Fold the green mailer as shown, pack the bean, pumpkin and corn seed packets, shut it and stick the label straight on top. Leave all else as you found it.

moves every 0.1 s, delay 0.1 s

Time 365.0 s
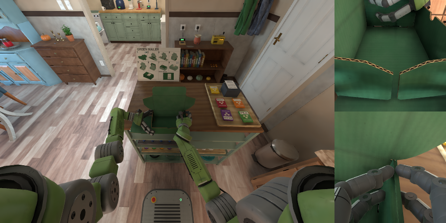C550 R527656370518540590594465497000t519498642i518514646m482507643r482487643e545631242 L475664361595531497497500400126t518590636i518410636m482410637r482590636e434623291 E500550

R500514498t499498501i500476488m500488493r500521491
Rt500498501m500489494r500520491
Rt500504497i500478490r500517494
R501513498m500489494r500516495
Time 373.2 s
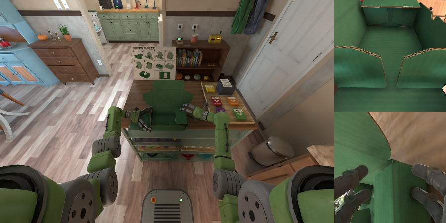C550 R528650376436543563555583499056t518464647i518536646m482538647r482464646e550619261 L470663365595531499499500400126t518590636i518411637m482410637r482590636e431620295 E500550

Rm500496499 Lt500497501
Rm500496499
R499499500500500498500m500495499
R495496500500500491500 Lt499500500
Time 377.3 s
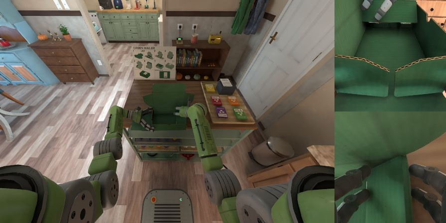C550 R523656376483576563598520502046t518469647i518532646m482537647r482463646e543616261 L474662365595531500500500400126t518582640i518421641m482421642r482582641e433621294 E500550

R503507498500499491500t500505500i500495500m500501500 Lt500483506i500526508m500540508r500453509
R502507497500499492500t500505500i500495500m500501500 Li500527508m500542508r500451509
R502506496500500493500t500505500i500501500 Lt500482507i500528508m500544508r500449509
R502505496500500493500t500505500i500501500r500501500 Lt500480507i500529508m500546508r500447509
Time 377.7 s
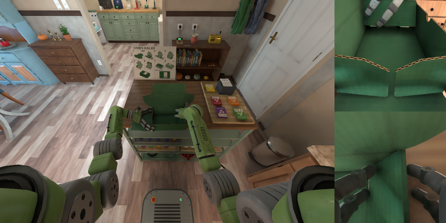C550 R524659376492578563600508503036t518475647i518527647m482537646r482463646e542617261 L474662365595531500500500400126t518582640i518421641m482421642r482582641e433621294 E500550

R502505497500500493500t500505500r500501500 Li500531508m500547508r500446508
R502504497501500494500t500505500r500501500 Lt500479507i500532508m500549507r500444508
R503504497501500495500t500508497i500486497m500486498r500514498 Lt500478507i500534508m500551507r500442507
R503504496500500496500t500505498i500490498m500490499r500510499 Lt500477507i500535508m500553507r500440507
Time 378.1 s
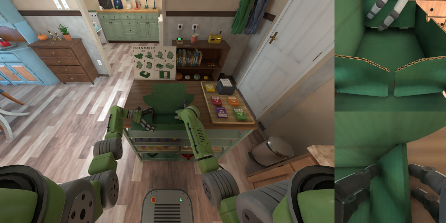C550 R524661375498577563600500503032t519480647i518528647m482537646r482463646e542618260 L474662365595531500500500400126t518581641i518421641m482421642r482581641e433621294 E500550

R503504497t500506498i500490498m500490499r500510499 Lt500476507i500536508m500555506r500439506
R503503497t500506498i500491498m500494499r500507499 Lt500475507i500537508m500556506r500437506
R504502498500500501500t500508498i500489498m500493499r500508499 Li500539508m500558505r500435505
R504501498t500509498i500488497m500492499r500509499 Lt500474507i500540508m500560505r500433505
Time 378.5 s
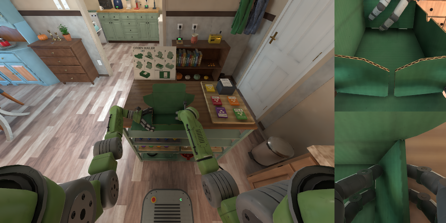C550 R525662374501578563600497503021t519484645i518522645m482525645r482472646e542618259 L474662365595531499499500400126t518581641i518421641m482421642r482581641e433621294 E500550

R503501498500500502500t499510497i500487496m500492498r500509498 Lt500473507i500542507m500562504r500432504
R503500498t499512496i500486496m500492498r500508498 Lt500472507r500430503
R503499499t500513496i500485496m500492498r500507498 Lt500473507i500541508m500560505r500433505
R503499499500500502500t500513496i500485496m500493498r500510497 Lt500475507i500538507m500558505r500435505
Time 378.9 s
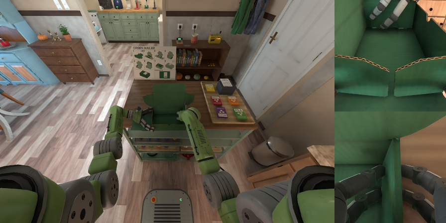C550 R527662374499578563600499503011t518489645i518516644m482517643r482482644e542619259 L474662365595531499499500400126t518581640i518421641m482421642r482581641e433621294 E500550

R502498499500500504500t500513495i500484495m500492498r500510497 Lt500477507i500534508m500555506r500438506
R502497499500500504500t500514494i500483494m500491497r500511497 Lt500479507i500531508m500552507r500440507
Rt500516493i500483493m500490496 Lt500481506i500528507m500549507r500443507
Ri500482493m500489496r500508497 Lt500483506i500526508m500548508r500444508
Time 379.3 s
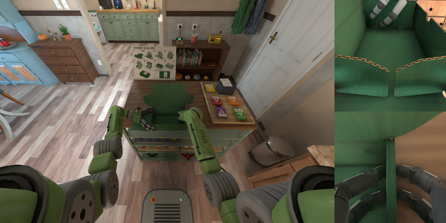C550 R527662374496578563600503503005t518491646i518512644m482513643r482489642e543618259 L474662365595531499499500400126t518581640i518421641m482421642r482581641e433620294 E500550

R500499498t501517491i500481492m500488495r500508496 Li500524507m500547508r500445508
Rt501517491i500480492m500487495r500509496 Lt500482506i500526508m500549508r500443508
Rt501518490i500479490m500486494r500510495 Lt500479507i500531508m500555506r500436506
Rt500512494i500486494m500491496r500507497 Lt500474507i500538508m500563504r500429503
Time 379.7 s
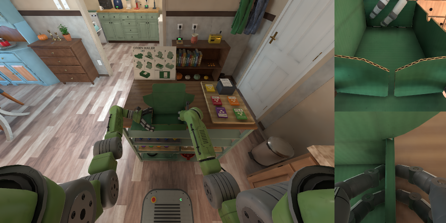C550 R527662374496578563600503503004t518492646i518512645m482512643r482491642e543618258 L474662365595531499499500400126t518581640i518421641m482421642r482581641e433621294 E500550

Rt500503499i500497499m500498499r500501499 Lt500473508i500540508m500565504r500427503
Rt500499500i500501500m500501500r500499500
R499499499500500499500t500499500i500501500m500502500r500498500 Lm500564504r500428503
R499498499502500499500t500499500i500501500 Lt500474507i500538508m500563504r500429503
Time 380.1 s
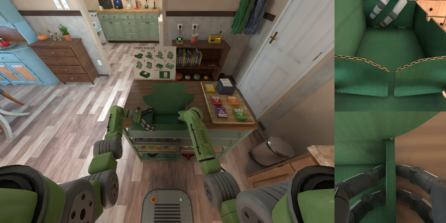C550 R527662374496578563600503503008t518490647i518514645m482514643r482489643e543618258 L474662365595531499499500400126t518581641i518421641m482421642r482581641e433620294 E500550

R500494500507501500500 Lt500476507i500536508m500561505r500430504
R500489500513501501500t500500499i500499499 Lt500478507i500532508m500558506r500433505
R501486500516500501500 Lt500480506i500530507m500556506r500436505
R501486501517500501500t500501499 Lt500482506i500527507m500554507r500438506
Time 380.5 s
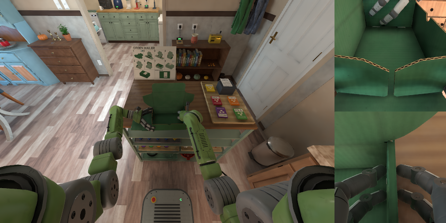C550 R527659375497570572600502502010t518489646i518515645m482516644r482487643e543620255 L474662365595531500500500400126t518581641i518421641m482421642r482581641e433621294 E500550

R501487502517501501500i500498499 Lt500483505i500525507m500552507r500440506
R500488502516501501500i500499500 Lt500484505r500441507
R500488502516500501500r500501499 Lt500485505i500524507m500551507r500442507
R501489501515500501500 Lt500479506i500533508m500563505r500431504
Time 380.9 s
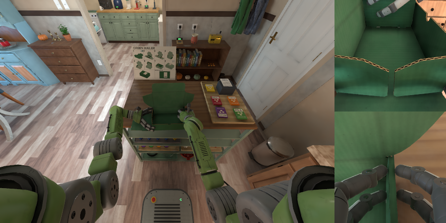C550 R527653376496552585600503502008t518489646i518514644m482516643r482488643e544624248 L474662366595531500500500400126t518581640i518420641m482421642r482581641e433621294 E500550

R501493499i500499500r500501500 Lt500476507i500537508m500567503r500427502
R500497499504500500500i500498500r500501500 Lm500565504r500428503
Lt500477507i500536508r500429503
Ri500499500 Lt500478506i500535508m500564504r500430503
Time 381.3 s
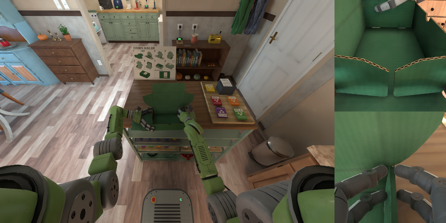C550 R527651377496542591600503503007t518489646i518513645m482516643r482488642e545626244 L474662366595531500500500400126t518581641i518421641m482421642r482581641e433621294 E500550

Rt500502501i500501502m500506503r500495504 Lt500480506i500532508m500561505r500432504
Rt500503501i500500502r500497504 Lt500482506i500529508m500558506r500435505
Rt500503501i500499502m500506503 Lt500484505i500526507m500556506r500438506
Rt500505500i500496500r500502501 Lt500485505i500525508m500554507r500440507
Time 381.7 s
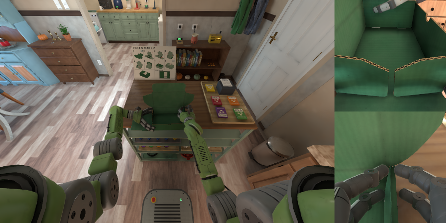C550 R527651377496542591600503503005t518492647i518513646m482520646r482485646e545626244 L474662366595531500500500400126t518581641i518421641m482421642r482581641e433621293 E500550

Ri500495500r500504501 Lt500487504i500524507m500553507r500442507
Ri500495500 Lr500443507
Ri500495500r500505500 Lt500481506i500531508m500561505r500435505
Rm500498499r500502499 Lt500479507i500534508m500566504r500430504
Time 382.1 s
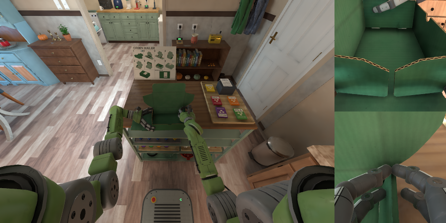C550 R527651377496542591600503503000t518495647i518509647m482522647r482487647e545626244 L474662366595531500500500400126t518581640i518420641m482421642r482581641e433621294 E500550

Rt500509496i500488494m500487496r500514494 Lt500478506i500536508m500568503r500428503
R502500499t500504498i500495497m500494498r500506497 Lm500566504r500429503
Rt500504498r500506498
Rm500499500 Lt500480506i500534508r500430503
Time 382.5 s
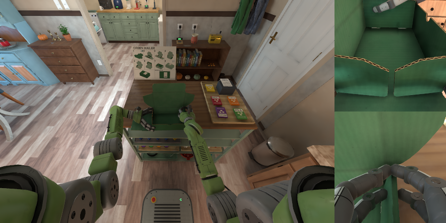C550 R527651377496542591600503503000t518496647i518508647m482517645r482489646e545626244 L474662366595531500500500400126t518580640i518421641m482421642r482581641e433621294 E500550

R501500499500500498500 Lt500481506i500533508m500565504r500431504
R499500499500500491500 Lt500483506i500530508m500562505r500434505
R497501499500500484500 Lt500485505i500526507m500558506r500438506
R497501499501500480500i500496498 Lt500487505i500524507m500555507r500442507
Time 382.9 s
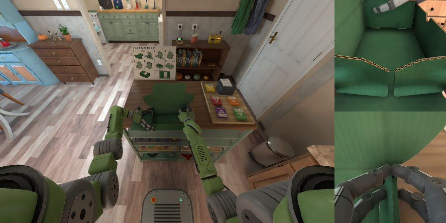C550 R527651377499542591600496503000t518496646i518508646m482517645r482488647e545626245 L474662366595531500500500400126t518581640i518421641m482421642r482581641e433621294 E500550

R497501499501500480500 Li500523507m500553507r500444507
R497501499501501480500 Li500524507m500555507r500443507
R498501499500501482500 Lt500483506i500529508m500563505r500436506
R499501499500500489500t500502498 Lt500479506i500535508m500569503r500429503
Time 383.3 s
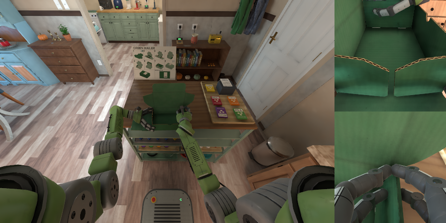C550 R525651377511540591595468502000t518496646i518509646m482517646r482489646e544628247 L474662366595531500500500400126t518581640i518421641m482421642r482581641e433621294 E500550

Lt500478506i500537508m500571502r500426502
Li500538508m500570502r500427502
Rt500503499 Lt500478506
R502500499t500502500i500497499 Lm500571502
R503501500t500498500i500500499m500498500r500502499
R503502501t500492500i500505500m500497501r500498500 Lt500479506i500535508m500568503r500429503
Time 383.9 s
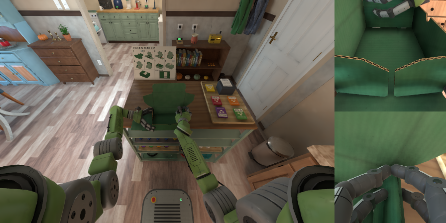C550 R525652377513539591593462503000t518495646i518508646m482517646r482490646e543628247 L474662366595531500500500400126t518581640i518421641m482421642r482581641e433621294 E500550

R503502501500499500500t500490500i500507500r500496500 Lt500482506i500531508m500565504r500432505
Lt500485505i500527507m500561505r500436505
Ri500504501m500498500r500498500 Lt500486505i500525507m500558506r500441507
Lt500487505i500523507m500555507r500444508
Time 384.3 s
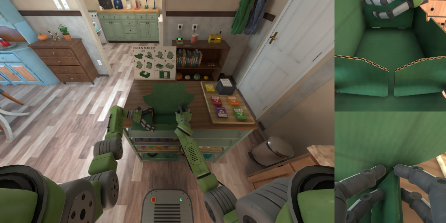C550 R526652378513539591593462503012t518486646i518514646m482515647r482485646e543628247 L474662366595531500500500400126t518581640i518421641m482421642r482581641e433621294 E500550

Rt500503500i500498500m500496500 Lt500488504i500521507m500552507r500446508
Rt500504500i500495500m500495500r500500501 Lt500487505i500523507m500555507r500444508
Rt500504500m500499500r500500501 Lt500482506i500530508m500564504r500434505
Rt500504500i500495500r500501500 Lt500478507i500536508m500571502r500427503
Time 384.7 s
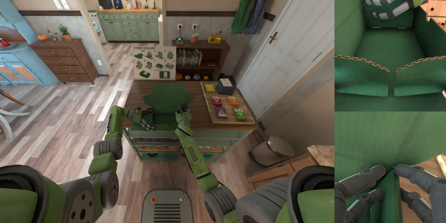C550 R526652377513539591593462503010t518487646i518514646m482514647r482483647e543628247 L474662366595531500500500400126t518581640i518421641m482421642r482581641e433621294 E500550

Rt500504500i500495500r500501499 Lt500477506i500537508m500572501r500426502
Rt500504500i500495500 Lm500571502r500427503
Rt500504500i500495500 Li500538508
Rt501500500i500498499m500496499r500503499
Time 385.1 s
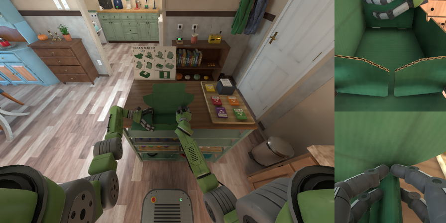C550 R526652378512539591593463503000t518492646i518508647m482514647r482483647e543628247 L474662366595531500500500400126t518581640i518421641m482421642r482581641e433621294 E500550

Rt500509495i500485492m500482492r500517493 Lt500479506i500536508m500569502r500428503
Rt500521487i500469479m500466480r500533482 Lt500481506i500532508m500566504r500431504
Rt500529479i500460467m500457468r500544470 Lt500484505i500527507m500561505r500436506
Rt500522486i500468477m500466478r500533481 Lt500490504i500518506m500547508r500451509
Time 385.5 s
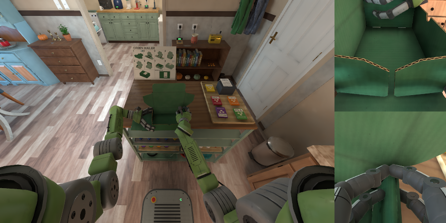C550 R526652378513539591593462503000t518494645i518505645m482510646r482487645e543628247 L474662365595531500500500400126t518581640i518421641m482421642r482581641e433621294 E500550

Rt500515491i500477485m500475486r500524488 Lt500495503i500510505m500531508r500467509
Rt500508495i500486492m500483492r500515494 Lt500498502i500505503m500520507r500478508
Rt500501499i500496498m500493498r500505499 Lt500490504i500516506m500535508r500462509
Rt500497500i500502500m500498499r500501500 Lt500477507i500535508m500554506r500443507
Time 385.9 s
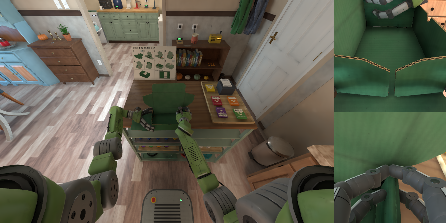C550 R526652378512539591593463504000t518494645i518504645m482510645r482488645e544628247 L474662365595531500500500400126t518583640i518420641m482421642r482582641e433621294 E500550

Rm500497499 Lt500472508i500544508m500564504r500433505
Rr500502499 Lt500472508i500544508m500565504r500433505
Rt500509495i500486493m500482492r500516493 Lm500565503r500432504
Rt500522487i500469479m500465478r500533480
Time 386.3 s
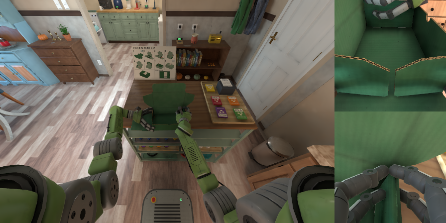C550 R526652377512539591593462503000t518491645i518506645m482512646r482486646e544628247 L474662366595531500500500400126t518581641i518422641m482422642r482581641e433621294 E500550

Rt500530479i500461466m500455465r500543468 Lm500564504
Rt500523485i500468475m500462473r500536476
Rt500517490i500476484m500469482r500528484 Lt500473507i500542508m500563504r500434505
Rt500510494i500485491m500478488r500519490 Lt500475507i500539508m500561505r500437506
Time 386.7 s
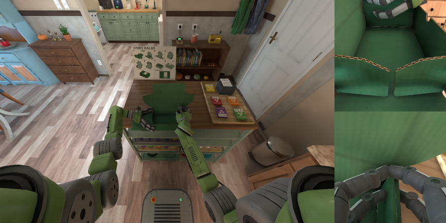C550 R526652378512539591593463504000t518494643i518503643m482510645r482489645e544628247 L474662365595531500500500400126t518581641i518422641m482421642r482581641e433621294 E500550

Rt500503498i500494497m500487494r500510496 Lt500478507i500534508m500557506r500440507
Rt500496501i500504502m500497499r500501500 Lt500479506i500532508m500555506r500441507
Rt500495501i500505502m500497499r500500501 Lt500482506i500529508m500552507r500444508
Rr500501500 Lt500483505i500526507m500550507r500447508
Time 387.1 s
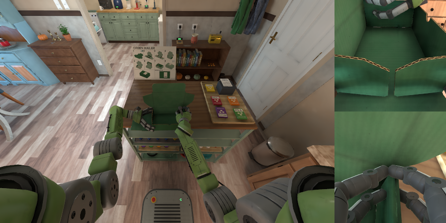C550 R526652378512539591593463503000t518491644i518505644m482511646r482487645e544628247 L474662366595531500500500400126t518581640i518421641m482421642r482581641e433621294 E500550

Rt500506497i500492496m500486494r500512495 Lt500485505i500524507m500548507r500448508
Rt500521489i500472482m500468481r500530483
Rt500531480i500460466m500455465r500543468 Lt500482506i500528507m500555506r500441507
Rt500525484i500466473m500459470r500538473 Lt500478507i500533508m500560505r500436506
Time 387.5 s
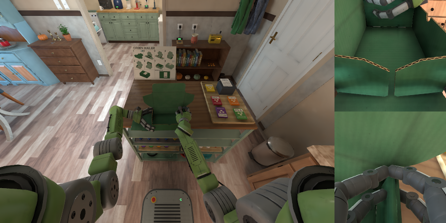C550 R526652378512539591593463503000t518494643i518504643m482510646r482489645e544628247 L474662365595531500500500400126t518582640i518421641m482421642r482582641e433621293 E500550

Rt500518489i500474481m500466478r500531481 Lt500477507i500536508m500563504r500433505
Rt500511493i500482489m500474485r500523488 Lt500475507i500538508m500565504r500431504
Rt500504497i500491495m500483492r500514494 Lm500564504
Rt500497500i500501500m500493497r500504498 Li500537508r500432504
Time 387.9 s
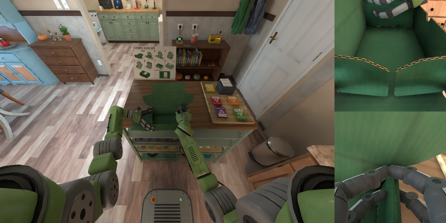C550 R526652378512539591593463504000t518494642i518504643m482510646r482489645e544628247 L474662365595531500500500400126t518581640i518421641m482421642r482581641e433621294 E500550

Rt500494502i500506503m500497499r500499500
Rm500497499 Lt500478507i500533508m500561505r500435506
Rt500503500i500497499m500490496r500507497 Lt500481506i500529507m500557506r500438506
Rt500518491i500476485m500472484r500526486 Lt500483506i500525507m500554507r500441507
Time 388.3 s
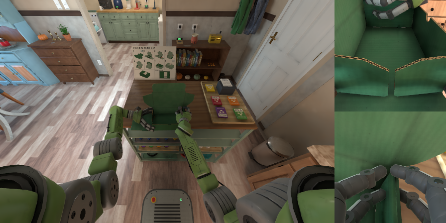C550 R526652378512539591593462503004t518488644i518509645m482511646r482487645e544628247 L474662365595531500500500400126t518581640i518421641m482421642r482581641e433621294 E500550

Rt500530481i500461469m500458468r500541472 Lt500486505i500522507m500551507r500444508
Rm500458467r500540471 Lt500487505i500521507m500549508r500446508
Rt500519488i500473481m500465477r500532480 Lr500447508
Rt501512492i500481488m500473484r500524487 Lt500482506i500527507m500558506r500437506
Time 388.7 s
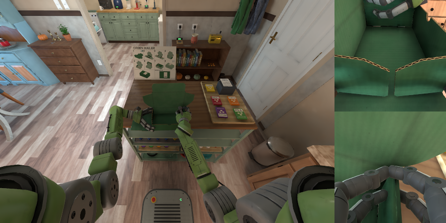C550 R526652378512539591593463504000t518494642i518504642m482510645r482490644e544628247 L474662365595531500500500400126t518582640i518421641m482421642r482582641e433621294 E500550

Rt501505497i500490495m500481491r500515493 Lt500477507i500534508m500565504r500430504
Rt500499500i500499500m500491496r500506498 Lt500476507i500537508m500568503r500427503
Rt500494502i500506503m500497499r500499501 Lt500475507m500569502r500426502
Ri500506503m500497499 Lm500568503r500427503
Li500538508
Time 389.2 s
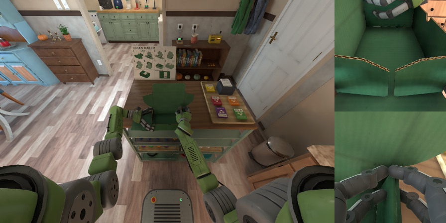C550 R526652378512539591593463503001t518490643i518506644m482511646r482488645e544628247 L474662365595531500500500400126t518581640i518421641m482421642r482581641e433621294 E500550

Rt500511495i500486492m500480490r500517492 Lt499477507i500536508m500567503r500428503
Rt500525486i500467477m500464476r500534479 Lt499480506i500532507m500564504r500432504
Rt500531480i500460466m500455464r500542468 Lt500483505i500527507m500559505r500436505
Rt500522486i500469477m500461472r500535476 Lt500485505i500524507m500556507r500440507
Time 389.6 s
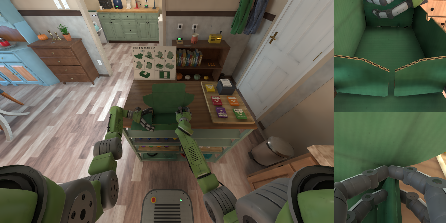C550 R526652378512539591593463503000t518494642i518503642m482510645r482490644e543628247 L474662365595531500500500400126t518581640i518421641m482421642r482581641e433621294 E500550

Rt500515491i500477485m500469481r500528484 Lt500487505i500522507m500553507r500444508
Rt500509495i500485492m500477488r500519490 Lm500552507r500445508
Rt500502499i500494498m500486494r500510496 Lt500488505i500521507m500551507r500446508
Rt500495502i500504503m500495499r500501500 Lt500484505i500525507m500558506r500440507
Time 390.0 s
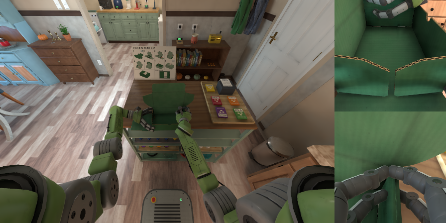C550 R526652378512539591593463504000t518494642i518504642m482510645r482490644e544628247 L474662365595531500500500400126t518582640i518421641m482421642r482582641e433621294 E500550

Rt500494502i500506503m500497499r500499501 Lt500480506i500532507m500566503r500431504
Lt500477507i500536508m500570502r500427503
Rt500510495i500487492m500481490r500517492 Li500537508m500571502r500426502
Rt500524486i500468477m500464476r500534479 Lm500570502r500427503
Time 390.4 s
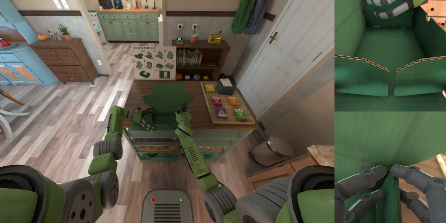C550 R526652377512539591593463503005t518488644i518509645m482511646r482487646e544628247 L474662366595531500500500400126t518581640i518421641m482421642r482581641e433621293 E500550

Rt500531480i500460466m500455464r500542468
Rt500523486i500469476m500460472r500536475
Rt500516491i500476485m500468480r500528483 Lt500479506i500535507m500568502r500428503
Rt500509495i500484491m500476487r500520490 Lt500480506i500533508m500566503r500430504
R500500498t500502498i500493497m500485493r500511495 Lt500481506i500531508m500564504r500432505
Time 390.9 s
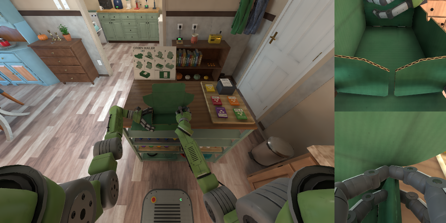C550 R526652378512539591593463504000t518494642i518504642m482510645r482490644e544628247 L474662365595531500500500400126t518581640i518421641m482422642r482581641e433621294 E500550

R500505499t500496502i500503502m500495498r500502500 Lt500483506i500529508m500563505r500433505
R500510499t500494502i500506503m500497499r500499500 Li500528507m500562504r500434505
R501511499i500506503 Lt500484505i500527507m500561505r500436506
R501513499t500502499i500497499m500490496r500505498 Li500526507m500560505r500437506
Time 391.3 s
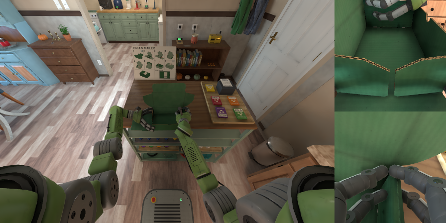C550 R526653378512539591593463503001t518489644i518507644m482513646r482488645e544629248 L474662366595531500500500400126t518581640i518421641m482421642r482581641e433621294 E500550

R502516499t500512495i500486493m500479490r500516493 Lt499485505
R502518499t500516494i500480490m500474487r500520491 Lt499484505i500528507m500563504r500435505
Rt500512496i500483491m500476488r500517492 Lt500482506i500530508m500565504r500433505
R502516498t500504499i500494498m500485494r500506498
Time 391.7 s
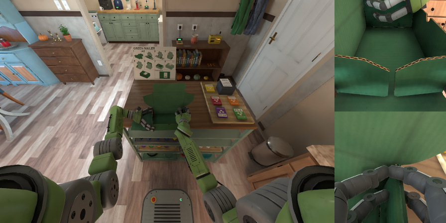C550 R525654379512537592593462503000t518493643i518504642m482513646r482492643e543630249 L474662366595531501501500400126t518581640i518421641m482421642r482581641e433621295 E500550

Rt500496502i500503503m500495499r500496502 Li500531508m500566504r500432505
R503516498i500504503
Ri500503502m500493498
Rt500503499i500497499m500487495r500504498
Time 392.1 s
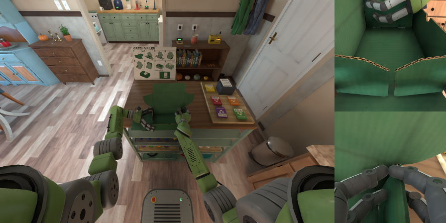C550 R525654379512537592592462503000t518490645i518506644m482515647r482489645e544630249 L474662366595531501501500400126t519581640i518421641m482421642r482581641e434621295 E500550

Rt500510496i500488495m500479491r500513494
Rt500513494i500484492m500475488r500517492 Li500530508m500565504r500433505
Rt500508497i500489496m500481492r500510496
Rt500500501i500500501m500492497r500499500
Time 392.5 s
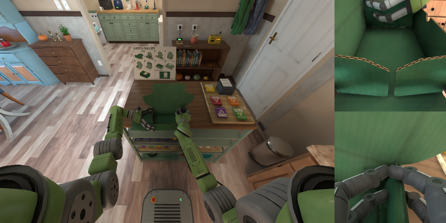C550 R525654379512537592592462503000t518493644i518504643m482513646r482492644e543630249 L474662366595531501501500400126t519581640i518421641m482421642r482581641e433621295 E500550

Rt500498501i500502502m500494498r500497501
Ri500502502r500497501
hold
Rt500504498i500496499m500487495r500505498
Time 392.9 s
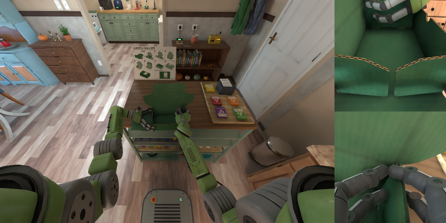C550 R525654379512537592592462503000t518491645i518505643m482515647r482489645e544630249 L474662366595531501501500400126t519581640i518421641m482421642r482581641e434621295 E500550

Rt500510495i500488495m500479491r500513494
Rt500512494i500485493m500476489r500516493
Rt500506497i500492497m500483493r500508497
Rt500498501i500503502m500494498r500497501
